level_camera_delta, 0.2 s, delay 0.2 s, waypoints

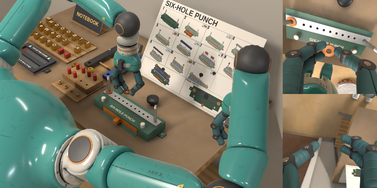R 230 696 665, 0 100 0, -86 0 51, 40, tips 0 -29 146, 12 28 146, -12 28 146. L -39 784 975, -1 100 0, 85 1 -53, 15, tips 0 17 145, 12 -14 147, -12 -17 147. Base. Camera 909, 0 64 77, 100 -1 0

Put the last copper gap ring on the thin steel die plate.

R500499500500501500501t500500500i500500500m500500500 L575485450500501498486t500495498i500505499m500505498 B500500500
